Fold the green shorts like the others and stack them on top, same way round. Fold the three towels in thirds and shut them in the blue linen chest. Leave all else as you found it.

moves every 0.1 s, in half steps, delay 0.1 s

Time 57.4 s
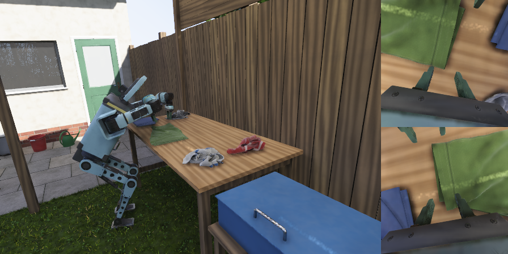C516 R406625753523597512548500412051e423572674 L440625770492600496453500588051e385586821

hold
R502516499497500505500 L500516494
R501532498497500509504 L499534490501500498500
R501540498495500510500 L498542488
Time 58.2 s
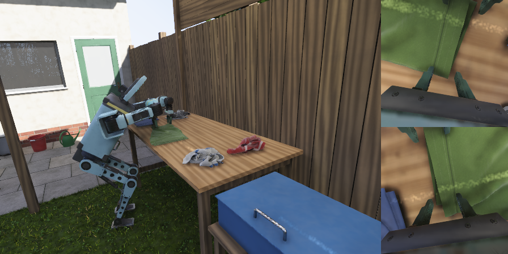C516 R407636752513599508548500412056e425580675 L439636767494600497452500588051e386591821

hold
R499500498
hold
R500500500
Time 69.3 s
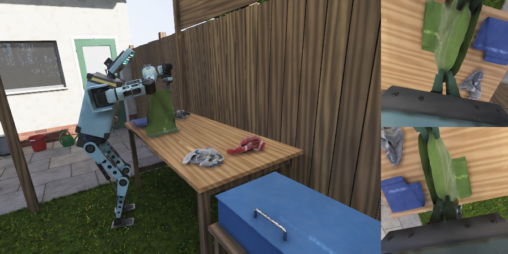C516 R414557740512599506548500412008e418533667 L445557754496600498452500587008e390533797

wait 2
R499494498 L500494500
R500476492498498499500e498474494 L502476493498498499500e498476494
R501456483495496497500e495448489 L504456484495496497500e497456490
R502446479493496496500e490436486 L505446482493496496500e495448489
R502448479493496496500e488436487 L505448482493496496500e494454487
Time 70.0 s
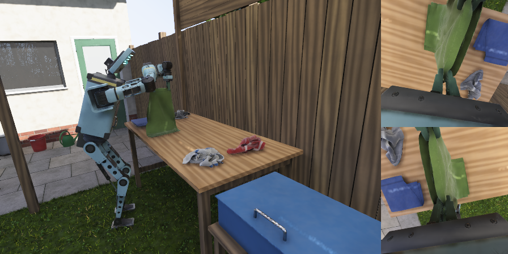C516 R414552739513599504549497413008e418527665 L446552753497600496450502587008e390528796

R502448480493496498500e485436486 L506448484493496496500e493450485
R504450480493496498500e483442486 L506452484495496497500e493454483
R502450480493494496500e480444487 L506450484494496495500e493456485
R502456480493494496500e480448487 L504456484493496496500e492462486
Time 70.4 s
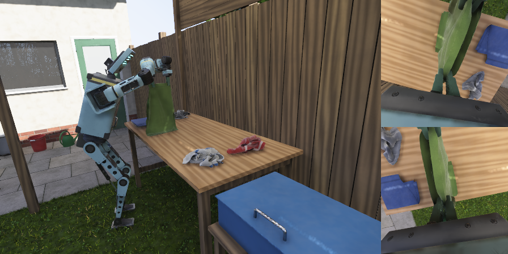C516 R415541734516599499552491415008e415514662 L447541749499600490448508585008e388518793

R503462482493496498500e480452487 L501462489493494496500e489464491
R505466482493496498500e480456487 L501466489494494495500e488468493
R505470482493496496500e482464489 L500472492494496495500e491478497
R507476483493496496500e484472490 L500480492493494496500e494488502
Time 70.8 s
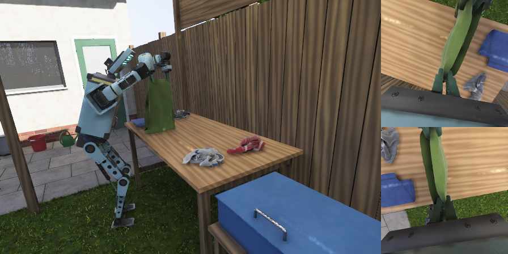C516 R416532730518598495555486417007e410503659 L447532746502599485445513582008e386510790

R508484485494490495500e487474485 L499484496494488495500
R509488487496484495500e487472479 L498486499496484495500
R508488485498480494500e487472477 L495488497498482494500
R510488484499480496500e486474475 L495490497499482496500
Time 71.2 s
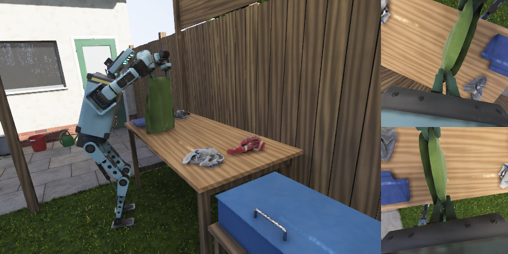C516 R418528727522597492560480423007e407497656 L447528745507598482439519577008e384508792

R508488485497482497500e487476477 L496490495497482497500
R509486487498482494500e492482480 L496488495496482495500
R509490487498482494500 L495490497498482494500
R511492486496482495500 L495492497498482494500
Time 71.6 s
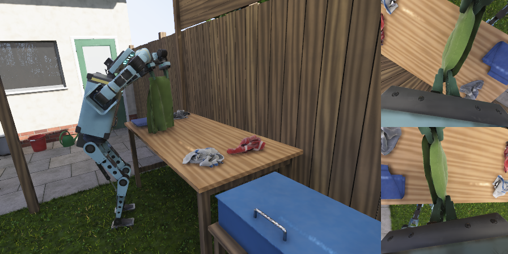C516 R420526723527596495570477432007e405492651 L446526744513597482429523567008e382506794

R511490486496480495500 L495490497498482494500
R509490487498480494500 L495492497498482494500
R509490487498482494500 L493492498497482497500
R509490487496482495500 L493492496497480497500
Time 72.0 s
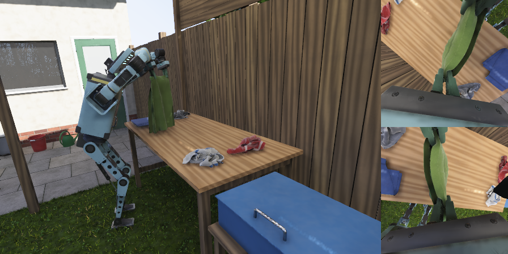C516 R423524720531595497578473444007e405492647 L445524744520596483422527556008e380505797

R509492489496482495500 L493492496498480494500
R511492488498482494500 L493492498498482494500
R511492486498482494500 L493492498498482494500
R509492487498482494500 L493492496498482494500
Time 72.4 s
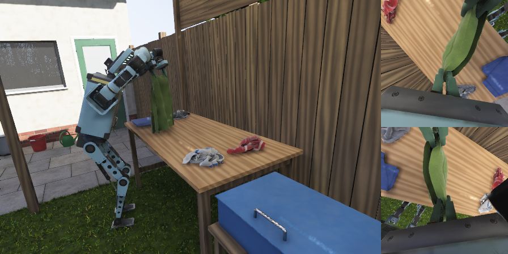C516 R425522718535594500584468456007e406493643 L444522743526595484415530544008e378504799

R509492489496482495500 L491494497499482496500
R509492489496480495500 L491494498497482497500
R509494489498480494500 L491494498496482495500
R511494488498482494500e500500479 L491494497498482494500e487486506
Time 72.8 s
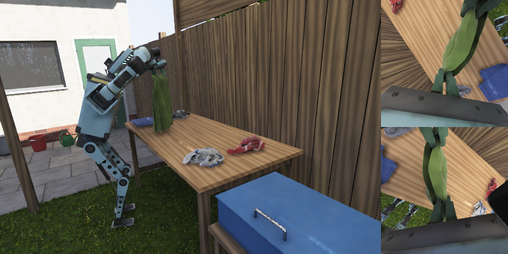C516 R427521715539592504588464469007e407494639 L442521742532594487411534530008e377503800

R511494488496482495500e498498480 L491494497498482494500
R509492489496482495500 L489494497498482494500
R509494489498482494500 L489496497498480494500
R512494490498482494500 L491494498498480494500
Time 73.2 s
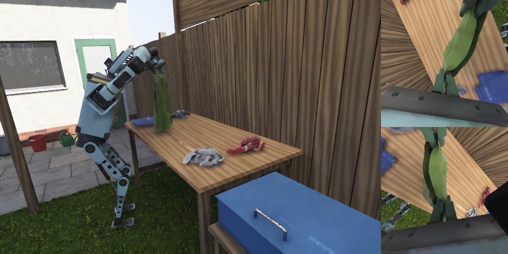C516 R430520713542591508590460483007e407494635 L440520742538592490409539517005e374500801

R512496490496482495500 L491496498497482497500e499500502
R512496490499482496500 L489496497497482497500
R510496491499480496500 L487498498498482494500
R512496490496480495500 L487498498498482494500
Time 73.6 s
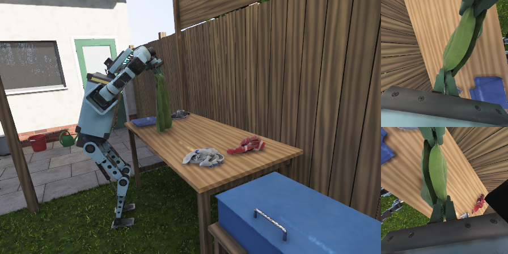C516 R432519711544589512590457494007e408496630 L438519741541591493409542505005e373499802

R512496490496482495500 L487496500498480494500
R512496492498482494500 L487496500498480494500
R512498492498482494500 L485498500498482494500
R512498492498482494500 L485498500497482497500
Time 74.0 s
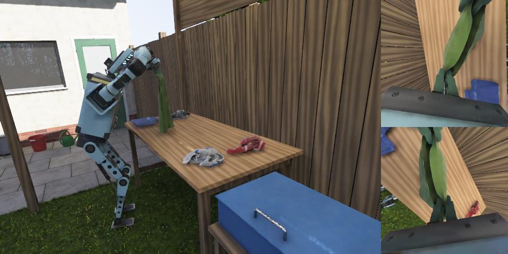C516 R435518709545588517588453510007e410498626 L435518741547588499412546489005e371497802

R512498492498482494500 L485498500497480497500
R512498492496482495500 L485498500498482494500
R508498493497490497500 L490500501501490496500
L497500503
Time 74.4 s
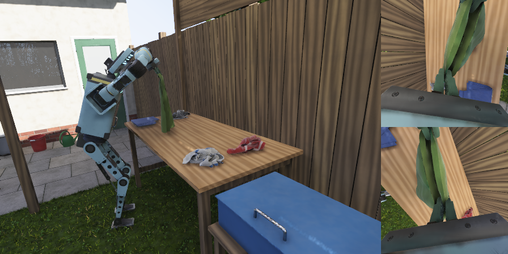C516 R437518707545586522584450521007e411500623 L432518740549587503415548478005e369496802

R501500496
hold
hold
hold
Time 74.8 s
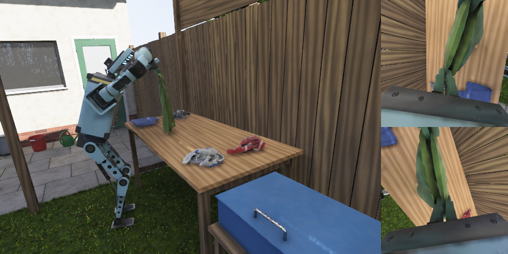C516 R438518707545586523583450524007e411501623 L431518740550586504417550475005e369495802

hold
hold
hold
hold
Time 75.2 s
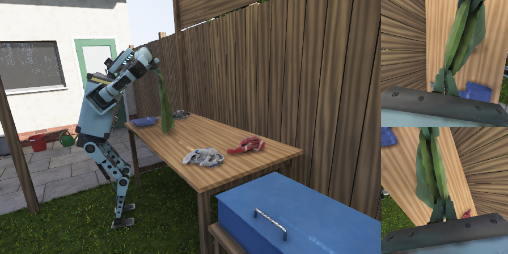C516 R438518707545586523583450524007e411501623 L431518740550586504417550475005e369495802

hold
hold
hold
hold
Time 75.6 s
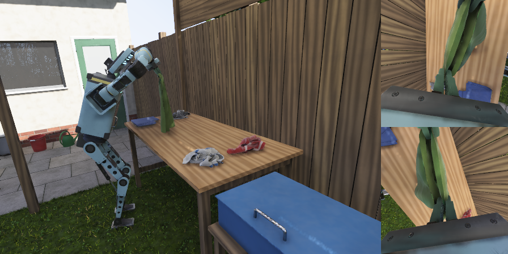C516 R438518707545586523583450524007e411501623 L431518740550586504417550475005e369495802

hold
hold
hold
hold
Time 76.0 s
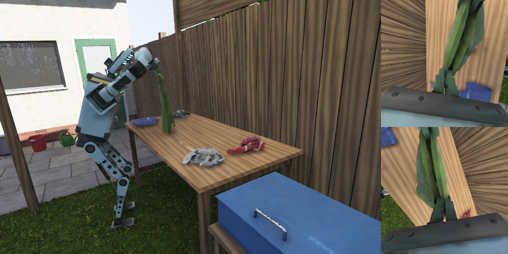C516 R438518707545586523583450524007e411501623 L431518740550586504417550475005e369495802

B499502501
B498507504
B498514507
B497520509
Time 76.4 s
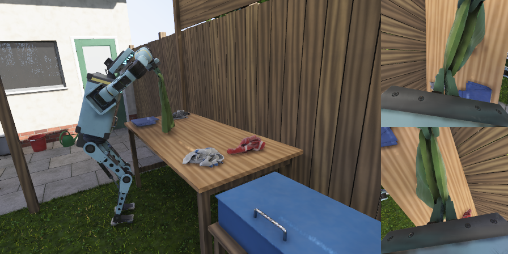C516 R437518708545586524583450524007e410501624 L431518741550586505417550475005e368495804

B496524512
B495528514
B495531515
B494533516
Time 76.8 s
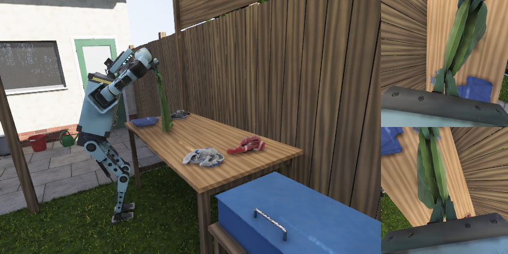C516 R433518723544586525582450527007e409501637 L425518755550586506418550472005e361495815

B494534517
B494535517
B494534517
B495532516
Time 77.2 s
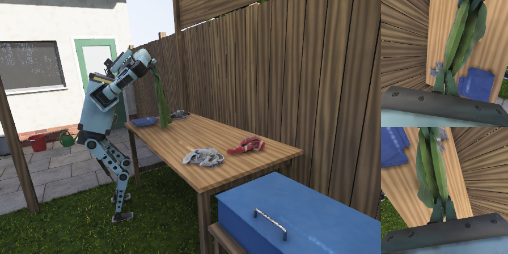C516 R426518743543586527580450532007e406501656 L416518775550586509419550468005e349495831

B495529514
B496525512
B497521510
B497516508
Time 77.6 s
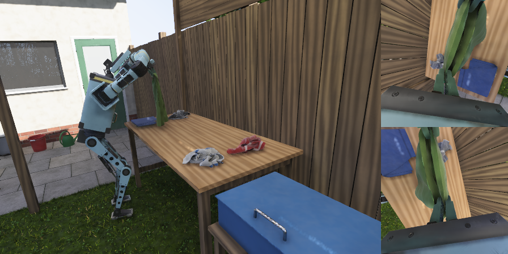C516 R418518761542586529579450535007e403501673 L408518792549586511421550464005e338495845

B498511505
B499505503
hold
B500500500
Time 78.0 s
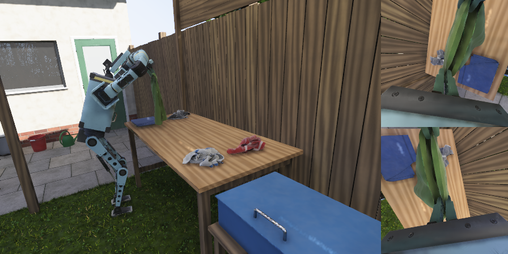C516 R415518767541586530578450537007e402501679 L404518799549586512421550463005e333495850

B500502500
B500503501
R500498500 B499504502
B499505503
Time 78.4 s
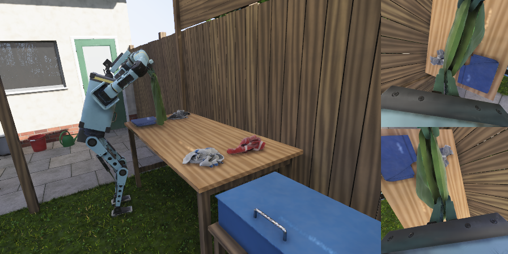C516 R415518767541586530578450537007e402501680 L404518799549586512421550463005e333495851

B499506503
B499506503
B499507503
B499508504
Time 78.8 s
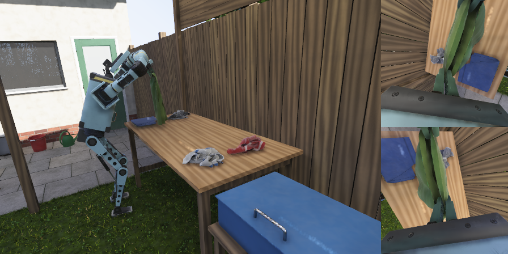C516 R414518770541586530578450537007e401501683 L402518801549586512422550462005e331495853

B499508504
B499509504
B498509505
B498510505
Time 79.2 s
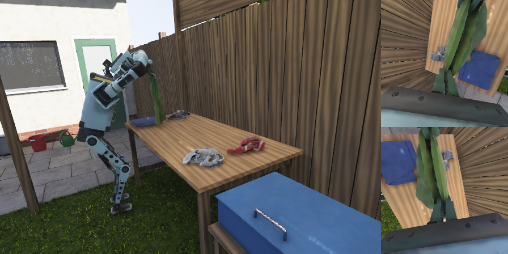C516 R412518775541586531577450538007e400501687 L400518807549586513422550461005e328495857

B498510505
B499510505
B499510505
B498510505
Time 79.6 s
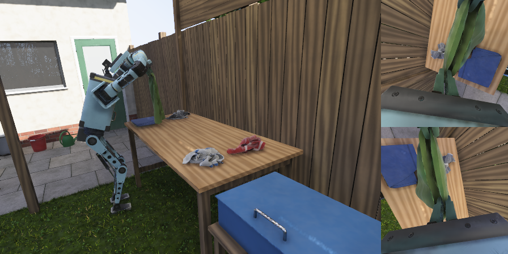C516 R409518780540586531577450539007e398501693 L396518811548586514423550460005e323495861

B498511505
B498511505
B498510505
B499510505
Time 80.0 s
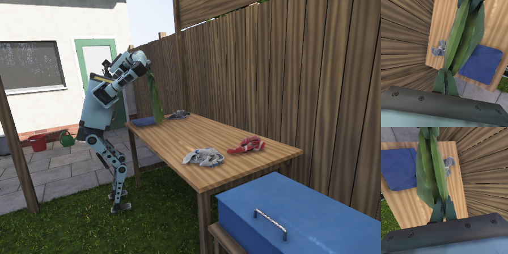C516 R406518787540586532576450541007e397501699 L392518818548586515424550459005e319495866

B499510505
B498509504
B498508504
B499508504
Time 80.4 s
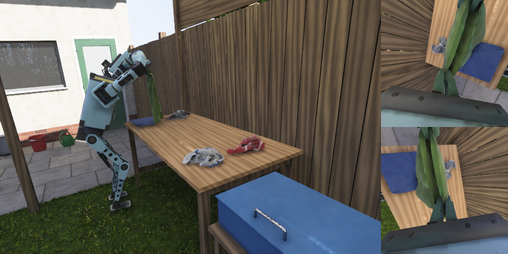C516 R403518792539586533576450542007e395501704 L389518823548586515424550458005e315495870

B499508504
B499507504
B499506503
B499506502
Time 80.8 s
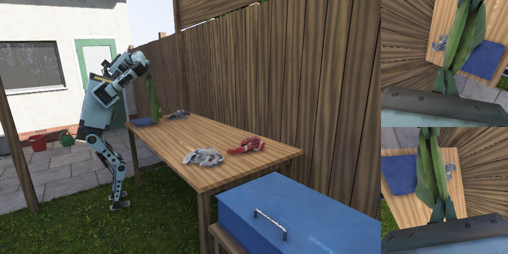C516 R401518797539586533575450543007e394501708 L387518827548586516425550457005e312495873

B499505502
B499504502
B500503502
hold
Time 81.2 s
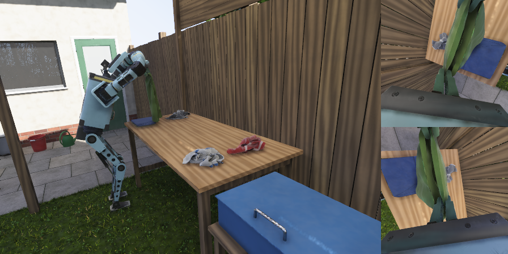C516 R399518799539586533575450543007e393501711 L385518830548586516425550456005e310495875

B500501501
hold
hold
hold
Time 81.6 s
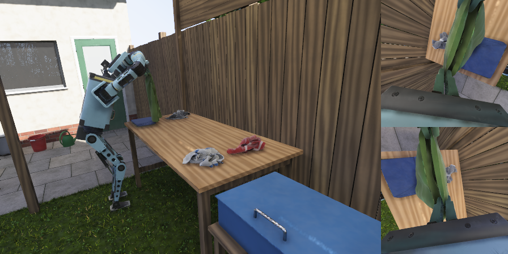C516 R399518800538586534575450543007e393501712 L385518830548586516425550456005e309495876

hold
R500500500500500500500 L500500500500500500500
hold
hold
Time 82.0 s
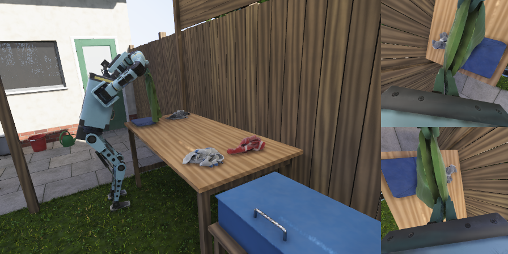C516 R398518800538586534575450544007e393501712 L384518830548586516425550456005e309495876

hold
hold
hold
hold
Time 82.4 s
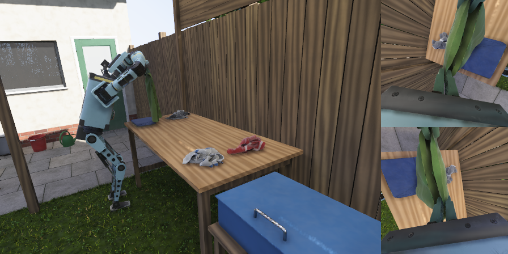C516 R398518800538586534575450544007e393501712 L384518830548586516425550456005e309496876

hold
hold
hold
R500500500 L500500500
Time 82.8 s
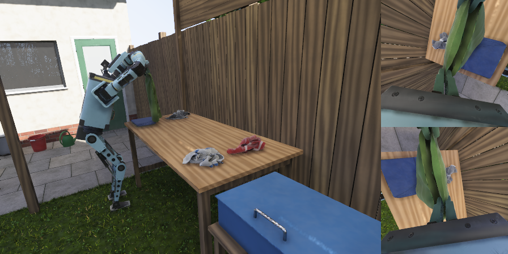C516 R398518800538586534575450544007e393501712 L384518830548586516425550456005e309496876

hold
hold
hold
hold
hold
